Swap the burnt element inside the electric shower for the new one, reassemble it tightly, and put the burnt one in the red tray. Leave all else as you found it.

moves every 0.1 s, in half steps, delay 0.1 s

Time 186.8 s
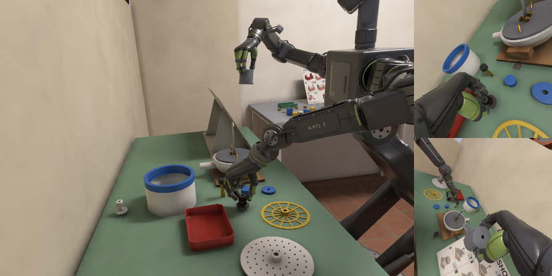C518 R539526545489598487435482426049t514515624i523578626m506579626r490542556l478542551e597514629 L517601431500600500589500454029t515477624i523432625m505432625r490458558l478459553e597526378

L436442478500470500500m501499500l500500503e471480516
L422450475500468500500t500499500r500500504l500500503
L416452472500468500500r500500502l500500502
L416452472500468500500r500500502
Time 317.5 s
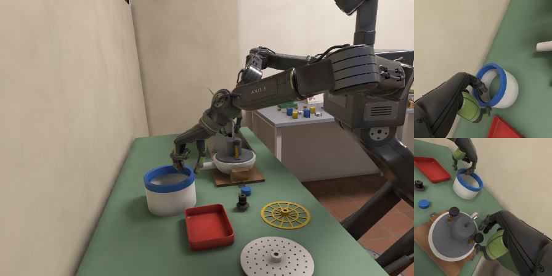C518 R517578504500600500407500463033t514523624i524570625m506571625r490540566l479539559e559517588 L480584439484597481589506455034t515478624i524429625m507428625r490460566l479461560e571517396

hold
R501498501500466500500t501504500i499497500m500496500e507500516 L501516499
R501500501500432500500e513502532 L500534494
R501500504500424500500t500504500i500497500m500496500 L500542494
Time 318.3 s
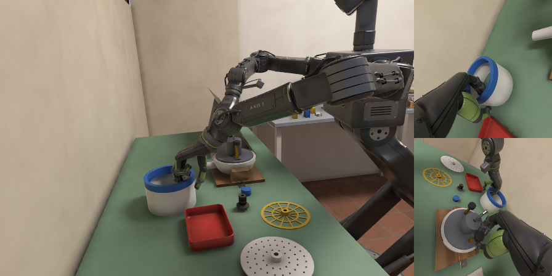C518 R516579504500600500453500412021t515528624i523565625m506563625r490540566l479539559e561523594 L480597437484597481589505455034t515478624i524429625m507428625r490460566l479461560e569523397

R507502502500474500500t500499500m500496500 L503516503
R507502502500492500500i501503501m500496500 L504510502
R507500502501520499500t500504499i501500500m500499499e501482499
R506500500501544499500t501513497i500496500m500496498r500500497l500500498
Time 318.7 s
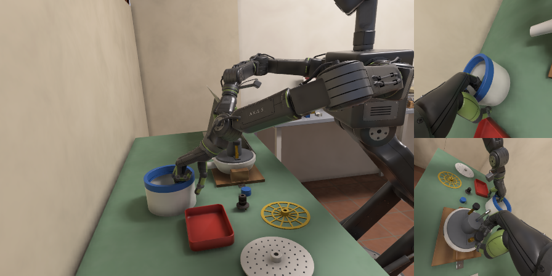C518 R517579505500600500456500410020t515529624i523566625m506561626r490540566l479539559e561523594 L480600438484597481589506455034t515478624i524429625m507428625r490460566l479461560e569524397

R506502500500560500500t502520494i499493498m500492496e500472492
R504502502500568500500t503520494i499492498m499490496r500500497l501500497e496502493 L503502500500498500500
R503500500500576500500i499491498r500500497e488520481
R501500499500586500500m499490496r500500497l501501497 L503502500500500500500
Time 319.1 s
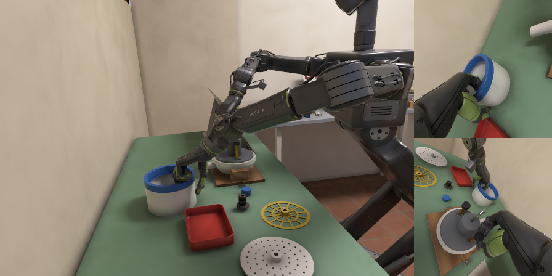C518 R517579505500600500419501442016t514532624i523565625m506561625r490540563l479539556e560522592 L480600438484597481589506456034t515478624i524429625m507428625r490460566l479461560e569524397

R501500499500592500500r500500497
R501502499500602500500r500500497l500500498 Lr501500501
R501502499500608500500t504519493r500500497l500500498e474492407
R501502499501608501500
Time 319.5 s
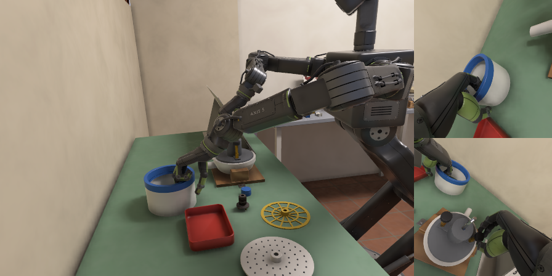C518 R517579505501600500401501511016t514531624i524564625m505560625r490540559l479540554e556520578 L480600438483597481589507455034t515478624i524429625m507428625r491460566l479461560e569525397

R500502500501608501500
R500502500501610501500m500492497r500501498l500501499e489506401
R499502501501600501500 Lr499500501
R499502501503560503500
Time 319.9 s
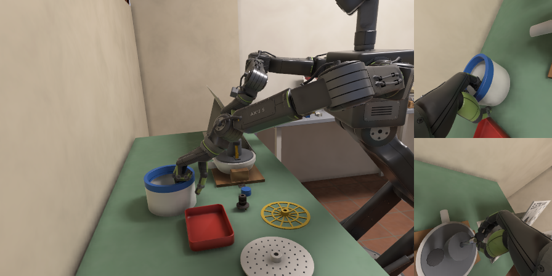C518 R518579504501600500437501578016t513531624i524564625m505560625r491541557l479541552e553522558 L480600438483597481589507455034t515478624i524429625m507428625r491460566l479461560e569525397

R497502503501522501500t506520494r499501499l500501499
hold
hold
R497502503500498503500t504514496i499495498m500495498r500501500
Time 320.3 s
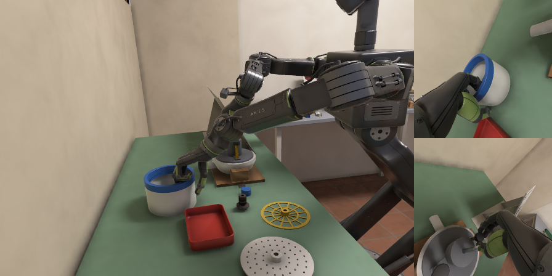C518 R518579504501600500445500583016t513531624i524564625m505560625r490541556l478542551e553522556 L480600437483597481589507456034t515478624i524429625m507428625r490460566l479461560e569525397

R497500503500494503500t501504499i500498500m500498500r501500500e501488501
R497498503500478503500t500499500i500501500m500501500e504472513
R497496503500458503500t500497500i500503500m500504500r500499500e506462527
R497494503500442503500t500495500i500506500m500507500r499500501l500499501
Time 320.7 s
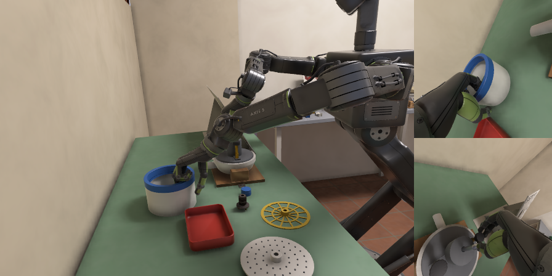C518 R517579504501600500431500572020t513528624i524565625m505561625r491541556l478542551e554517559 L480600438483597481589507456034t515478624i524429625m507428625r490460566l479461560e569525397

R500494503500434500500t501494500i500507500m501510500r499499502l501498503 Lr500500501
R503494503500432500500t502495500i500503500r500499506l501498505e505504561
R503496503499436501500t502498500m501504500r500499504l500500504
R503498503499460501500r500500503l500500502
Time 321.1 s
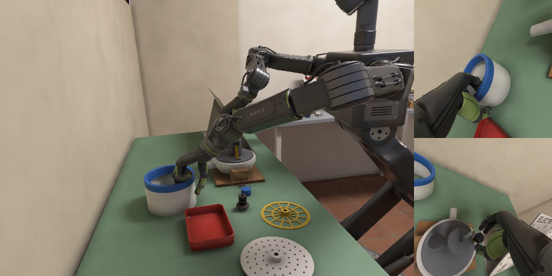C518 R517578505500600500405500530033t515523624i524571625m506571625r490540561l479540555e555517572 L480600438483597481589507456034t515478624i524429625m507428625r490460566l479461560e569525397

Rr500500502l500500502
Rr500500502 Lr500499501
Rr500500502l500500502
R501498501500494500500t500504500i500497500m500495500r500500503l500499503
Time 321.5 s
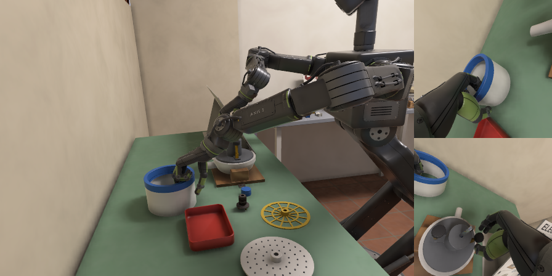C518 R517578504500600500403500525033t515523624i524570625m506571625r490540563l478540557e555517574 L480600438483597481589507455034t515478624i524429625m507428625r490460566l479461560e569525397

R500498503500456500500
R500500503500418500500t500504500m500495500e517506571 Lr500500501
R500502503500416500500t500503500i500497500m500495500
R500500503499432501500t500503500m500495500
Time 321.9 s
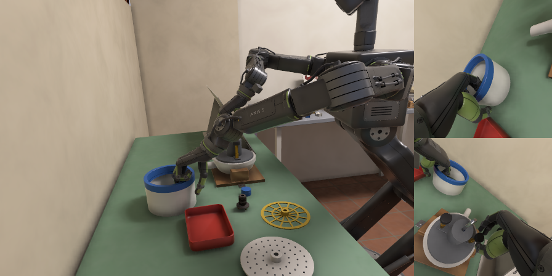C518 R517579505501600501402501479024t515527624i524567625m506565625r490540566l478539560e558518584 L480600438483597481589507456034t515478624i524429625m507428625r490460566l479461560e569525397

R501500501499446501500t500503500i500497500m500495500
R501500501499458501500t500498500i500497500m500495500
R501500501499472501500t500498500m500500499e507502516
R503500500500486500500t500501500i500501501m500499500
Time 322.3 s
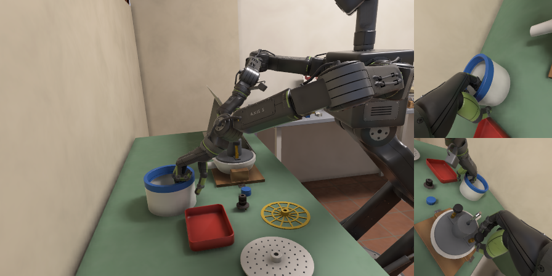C518 R517579505499600500415500448021t515526624i524564625m506560625r490540566l478539560e560520591 L480600438483597481589507456034t515478624i524429625m507428625r490460566l479461560e569525397

R503498500500510500500t501510498i500498499m500496498r500500499l501501499
R504498502499536499500t501518495i499494498m500492497r500500497l501500497
R504500502499564499500t502522493i499491497m499490495
R503500500500584500500t503520494m499489496r500500497l501500497e480486437
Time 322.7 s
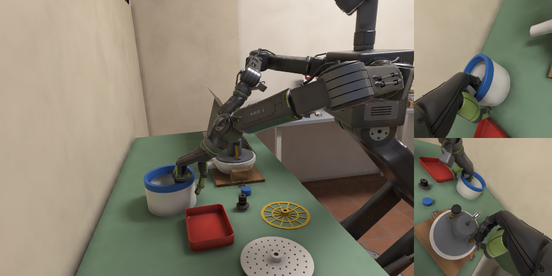C518 R517579505501600500404501471017t514530624i524564625m506560625r490540564l479539558e559519587 L480600438483597481589507456034t515478624i524429625m507428625r490460566l479461560e569525397

R503498500500592500500i498491497m499489495r500500497l501501497
R503498500500594500500
R501500501500592500500t505519494r500500497l500500498e483500414
R501500501500594500500t506520494i499492498r500500497l500500498
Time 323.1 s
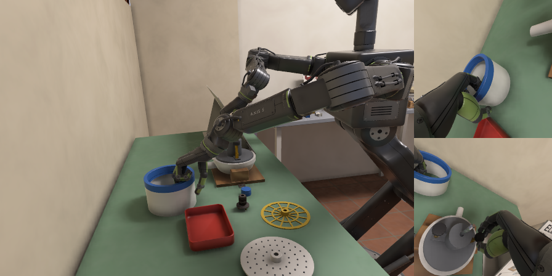C518 R517579505500600499407500538016t512530624i523563624m506559625r490540560l479540555e555517570 L480600438483597481589507455034t515478624i524429625m507428625r490460566l479461560e569525397

R501498501501596499500 Lr500501501
R500498500501588499500t509520494m500491496r500501498l500501498
R499498499501554501500
Rt513519494
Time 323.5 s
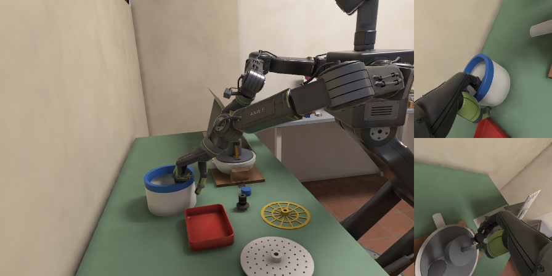C518 R518579505500600501443500582013t508532623i524562625m506558624r490540558l479540552e554521556 L480600438483597481589507455034t515478624i524429625m507428625r490460566l479461560e569525397

Rt514518494i498492497r499501499l500501499
hold
Rt515518494r500501499 Lr499500501
Lt500496500i500504500m500504500r500499500
hold
Rt516519493i498491497r499501499l500501499 Li500504500m500504500
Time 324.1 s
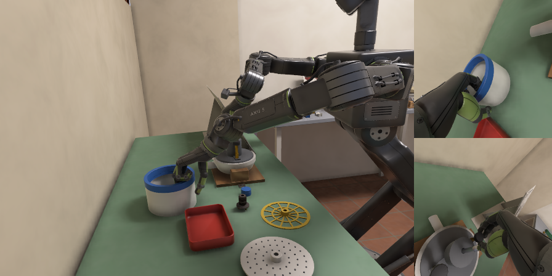C518 R518579505500600501444500583012t509533623i524563625m506557624r490542557l478541551e554521556 L480600438483597481589507456030t515476624i524431625m507430625r490460566l479461560e569525397

R496498498499502501500 Lt500497500i500504500m500504500
Lt500497500i500504500m500504500
Li500504500m500504500
Lt500497500i500504500m500504500
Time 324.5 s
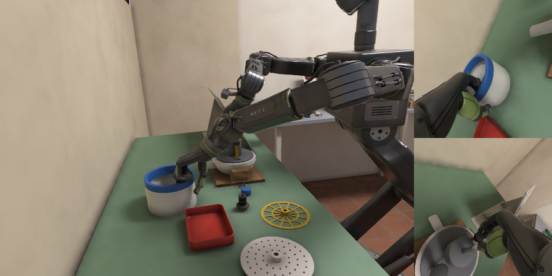C518 R518579505500600501444500583012t510533623i524563625m506557624r489542556l478542551e554521556 L480600438483597481589507456022t515472624i524436625m507435625r490460566l479461560e569525397

Lt500497500i500504500m500504500
Lt500497500i500504500m500504500
Lt500497500i500505500m500504500
Lt500497500i500505500m500504500
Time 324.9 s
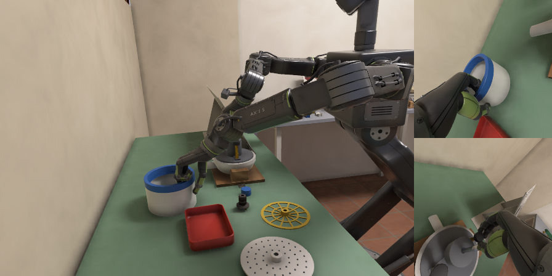C518 R518579505500600501444500583012t510533623i524563625m506557624r489542556l478542551e554521556 L480600438483597481589507456014t515469624i524440625m507440625r490460566l479461560e569525397

Lt500497500i500505500m500504500
Ri498489497r500501500 Lt500502500i499505500m500504500
Li499505500m500505500
Lm500505500
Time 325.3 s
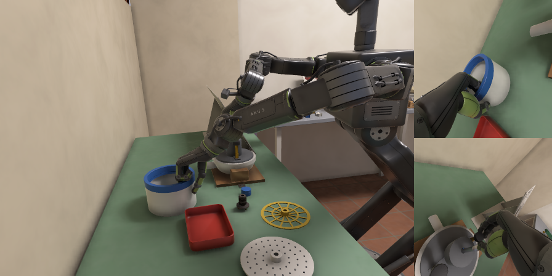C518 R518579505500600501444500583012t510533623i523563625m506557624r490543556l478542551e554521556 L480600438483597481589507456007t515467624i524446626m507445625r490460566l479461560e569525397

Lt500495499i499503498m499501499
Lt502479493i498510495m499507495r500500498l500499498
Lt504464483i496517491m498514490r500500497l501500497
Lt506456473i495521488m498520487l501500497
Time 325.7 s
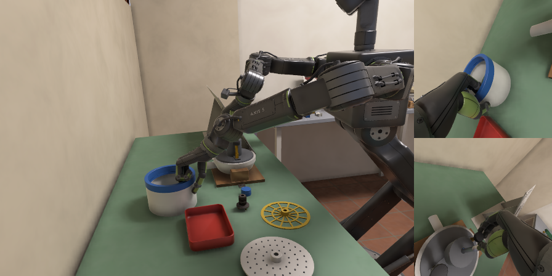C518 R518579505500600501444500583012t510532623i523563625m506556624r490543556l478542551e554521556 L480600438484597481589506456000t516464623i523450624m506448624r490459565l479461559e569525397

Lt506458475m498519488r500500497l501500497
Lt506458474i495522488r500500497
Ll500500498
Lm498520487r500500497l500500498
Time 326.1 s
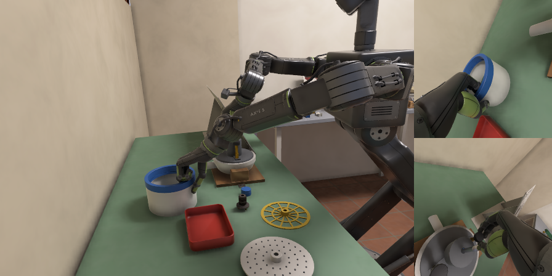C518 R518579505500600501444500583012t510532623i523563625m506556624r490543556l478542551e554521556 L480600438484597481589506456000t515463623i523450624m506449623r490459561l479461555e569525397

Li494521488l500500498
hold
Rt512514496i498492497m500496498 Lr500499498l500499498
Rt504505499i499497499m500498499
R494496500t500499500i500501500m500501500 L501494501
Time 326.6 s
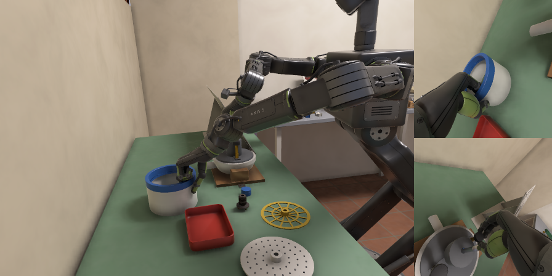C518 R518579505500600501444500583013t510532623i523563625m506557624r490543556l478542551e554521556 L480600438484597481589506456000t515463623i523451624m506449623r491459558l479460552e569525397

R496494498t500497500i500503500m500503500 L503466503t507458474r499499499l500499499
R496488498t502495500i500505500m500505500 L504430504t506461476i495519489m498518488r499499499e513462493
R500462500499494501500t505493500i500508500m500512500r500498504l500498503e504468499 L514404512t506460476m498519488l500499499
R504434504499484501500t507494501i501504501m500512501r500499504l501497505e512432508 L527394524t507458474i494520489m498521487r500499499l500499499
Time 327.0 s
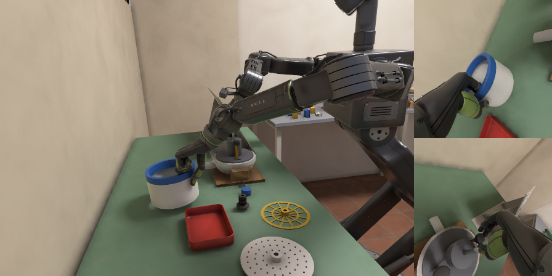C518 R517576504500600500443500582025t510526623i523568625m506563624r490542556l478542551e554518556 L481588438484597481589506456000t514463623i522451624m506448624r490458557l478459551e571518396

R511412517500462500500t505496501r500498507l501498506e524406538 L540394534i495521488
R516406535500442500500t502499501m500502501e530414573 L547402538m498521486
R522418553500430500500r500500503l500500504e533442606 L552410547
R526438566500428500500t500501500r500500502l500499502e538472626 L556418552
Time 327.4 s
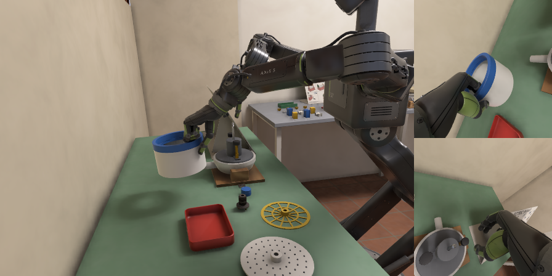C518 R519558511500600501416500554033t515522624i524570626m506571625r490541563l478540557e560501572 L490567446484597481589506456000t514463623i523451624m506448624r490457556l478458551e576509394

R530454582500428500500r500500502l500500502e547496642 L560424556
R535466590500428500500l501500501e557522649 L563424556
R538476596500432500500r500500502 L566428556
R538484599500436500500 L566428556
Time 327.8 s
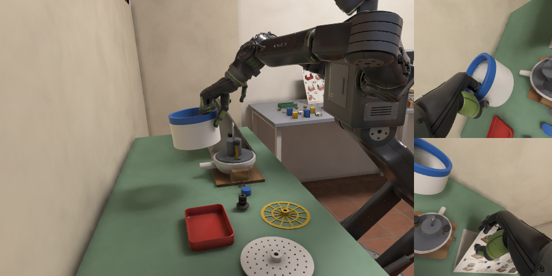C518 R526550530500600500400500503032t515523624i524570626m506571625r490541565l479539559e573504604 L504551458484597481589506456000t514463623i523451624m506448624r490457556l478458551e580501395

R538492596500434500500 L566430556
R536500595501432499500 L566432556
R531514583501434499500 L563436553
R523528566500440500500 L560440550e509456527
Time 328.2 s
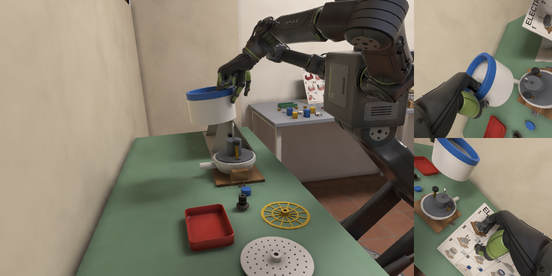C518 R533551550500600500411500455032t515523624i524570626m506571625r490541566l479539559e592516626 L517537470484597480589506456000t514463623i523451624m506448624r490457556l478458551e582492399

R514534539500454500500 L556450546e509458527
R507532516501470501500 L554462543e508464526
R503520503501484501500 L550480539e503472524
L547496536e501478524
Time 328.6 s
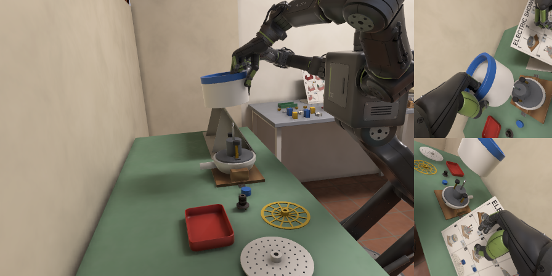C518 R535557555500600500425500434032t515523624i524570626m506571625r490541566l479539559e599522631 L529530480484597480589506456000t514463623i523451624m506448624r490457556l478458551e583484405

L536514527t509458474i495520489m498522485e497488517
L523528516e493498510
L512534508e490504504
L506530503e491506503
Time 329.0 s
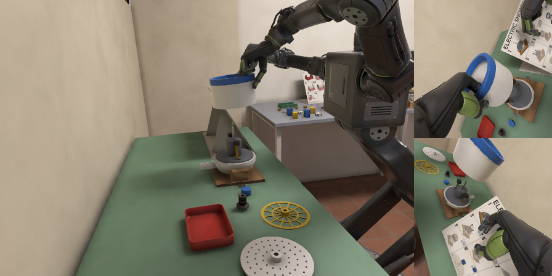C518 R535557555500600500425500434032t515523624i524570626m506571625r490541566l479539559e599522631 L534535484484597480590506456000t515463623i523451624m506448624r490457556l478458551e582483407

L503520500e494506500
L504512499e496504498
L504504499
hold
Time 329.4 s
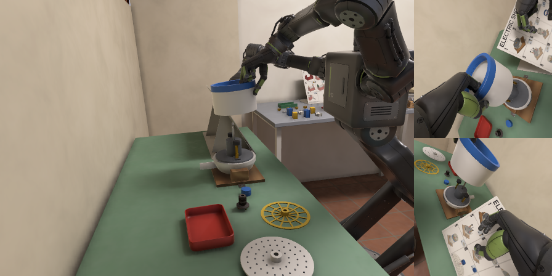C518 R535557555500600500425500434032t515523624i524570626m506571625r490541566l479539559e599522631 L534539485484597480589506456000t515463623i523451624m506448624r490457556l478458551e581483408

hold
hold
hold
R503498494 L502498496501500501500
hold
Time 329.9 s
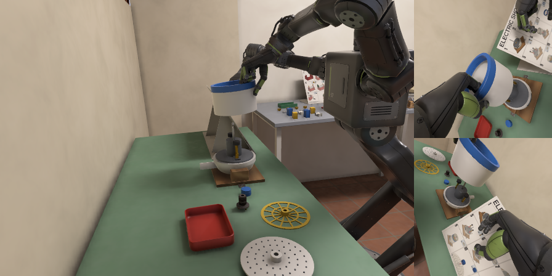C518 R535557555500600500425500434032t515523624i524570626m506571625r490541566l479539559e599522631 L534539485484597480589506456000t515463623i523451624m506448624r490457556l478458551e581484407

hold
hold
L499526496501500504500
L497556494504500507500
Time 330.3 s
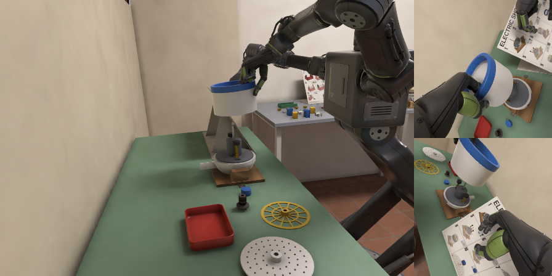C518 R535557555500600500425500434032t515523624i524570626m506571625r490541566l479539559e598522631 L534540484483597481589507456000t515463623i523451624m506448624r490457556l478458551e580485407

L496568493504500507500
L495566491503500509500e480524499
L499564493
L502558496501500504500
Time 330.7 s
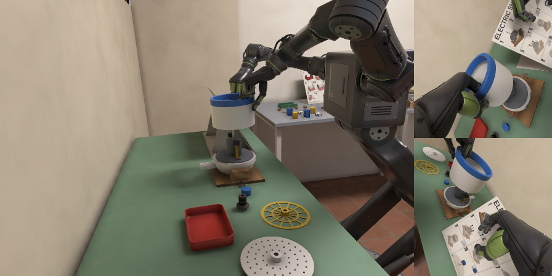C518 R535558555500600500425500434032t515523624i524570626m506571625r490541566l479539559e598522631 L533555483479596482589512456000t515463623i523451624m506448624r490457556l478458551e575491406

L501554499
L501550499
L501544499
L501538499e483518508
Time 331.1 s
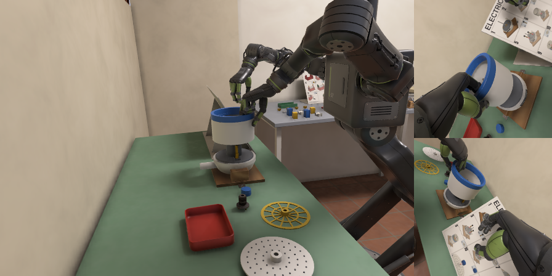C518 R535558555500600500425500434032t515523624i524570626m506571625r490541566l479539559e598522631 L533567483478596483589512456000t515463623i523451624m506448624r490457556l478458551e570497408

L501532499e486514508
L503528497e488516505
L503524497
L501518499
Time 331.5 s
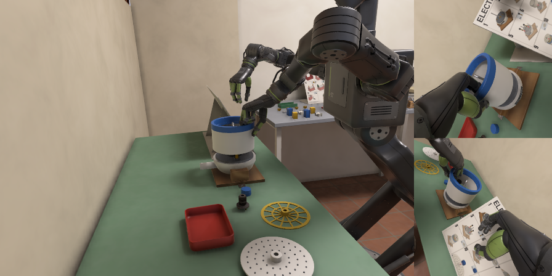C518 R535558555500600500425500434032t515523624i524570626m506571625r490541566l479539559e598522631 L533575483478596483589513456000t515463623i523451624m506448624r490457556l478458551e567500409

L501512499
L501508499
hold
hold
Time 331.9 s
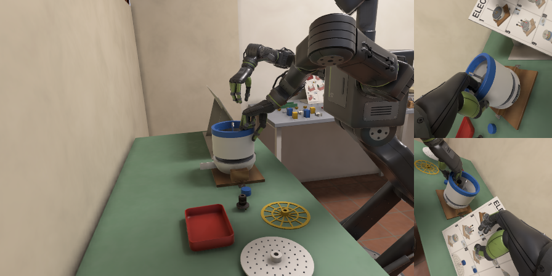C518 R535558555500600500425500434032t515523624i524570626m506571625r490541566l479539559e598522631 L532578483478596483589513456000t515463623i523451624m506448624r490457556l478458551e566502409

hold
hold
hold
L503502500
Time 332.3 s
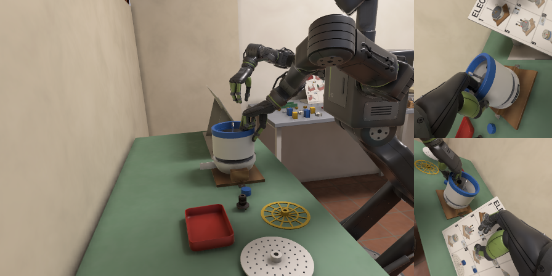C518 R535558555500600500425500434032t515523624i524570626m506571625r490541566l479539559e598522631 L532578483478596483589513456000t515463623i523451624m506448624r490457556l478458551e566502409

L504508502
L504512502
L503510500
L501508499
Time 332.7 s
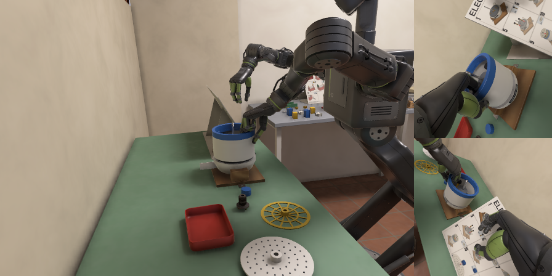C518 R535558555500600500425500434032t515523624i524570626m506571625r490541566l479539559e598522631 L533581483478596483589513456000t515463623i523451624m506448624r490457556l478458551e564504410

L501506499
L500504500
hold
L500500500
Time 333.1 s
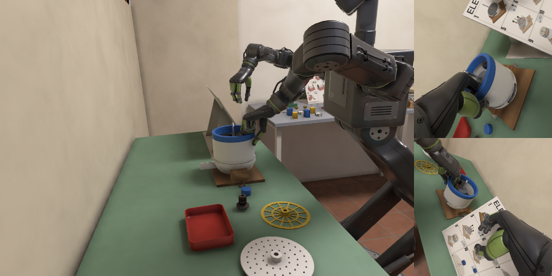C518 R535557555500600500425500434032t515523624i524570626m506571625r490541566l479539559e598522631 L533582483478596483589513456000t515463623i523451624m506449624r490457556l478458551e564505411

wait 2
L499500499500500500500t504476490i498510495m499512493
L499498499t500499500i500501500m500501500
Lt500502500i500498500m500498500
L501496499t500503499i499496500m500496500
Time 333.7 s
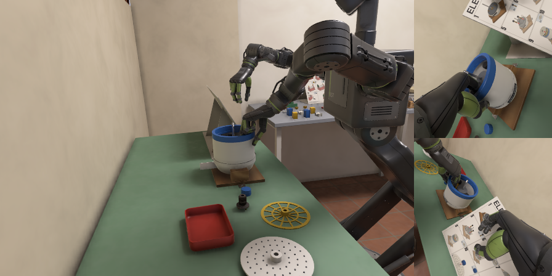C518 R535558555500600500425500434032t515523624i524570626m506571625r490541566l479539559e598522631 L532582483478596482589512456001t515465624i523450624m507448624r490457556l478458551e564505411

L501494499t500508499i500486500m500487500r500501502l500501501
L501494499t500515500i500480501m500482501r500503503l501503503
Lt500513501i501483501r500502506l500501504
L504492499t500505501r500501504l500501503
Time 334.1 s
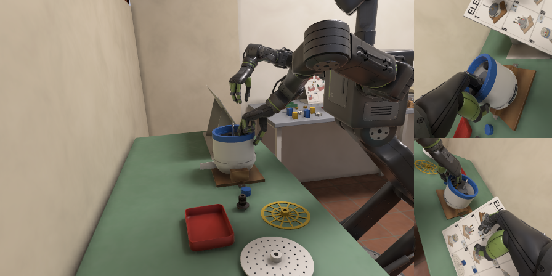C518 R535558555500600500425500434032t515523624i524570626m506571625r490541566l479539559e598522631 L532581483478596483589513456027t515476623i523435625m506433625r490459558l478460553e564504411

L504470499l501500506e513476496
L503444497r500500502e524462491
L504428493501500499500r500500502e535458479
L506426480503502497500r500500502
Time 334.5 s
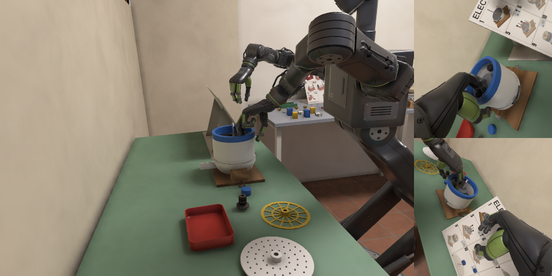C518 R535558555500600500425500434032t515523624i524570626m506571625r490541566l479539559e598522631 L532573483478596483589513456034t515479624i524429625m506429625r490460562l479461559e569498408

L510460447503502494500r500500502
L517500413506502492500r500500502
L519524397507502490500r500500502e584556397
L521530399507502490500e593576400
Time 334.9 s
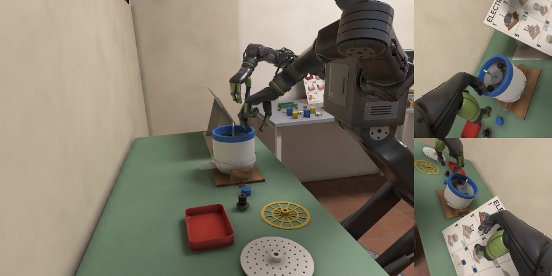C518 R535558555500600500425500434032t515523624i524570626m506571625r490541566l479539559e598522631 L535568470482597486589510455034t515478624i524429625m506429625r490460565l479460559e585503389

L522530403506502492500e598602409
L519530403506502492500e606602429
L519530403506502492500e615592445
L519530406504502493500
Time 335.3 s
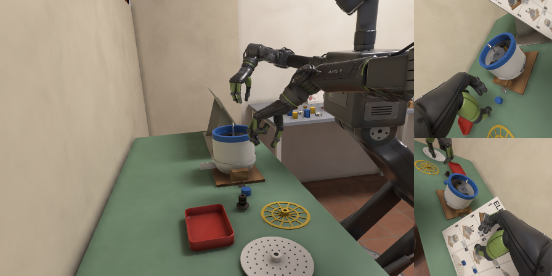C518 R535557555500600500425500434032t515523624i524570626m506571625r490541566l479539559e598522631 L540575448489599492589506454034t515478624i524429625m506429625r490460566l479460559e609525373

L519530414503500492500
L515528423503500492500
L514530433504502493500
L512532442504502493500
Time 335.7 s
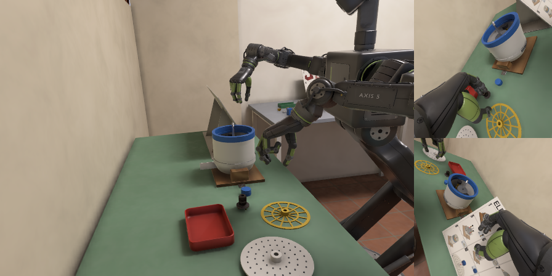C518 R535557554500600500425500434032t515523624i524570626m506571625r490541566l479539559e598522631 L544582430494600496589503454034t515478624i524429625m506429625r490460566l479460559e627537371

L509534454503502494500
L505536468502502496500
L505534479502500496500
L502528487
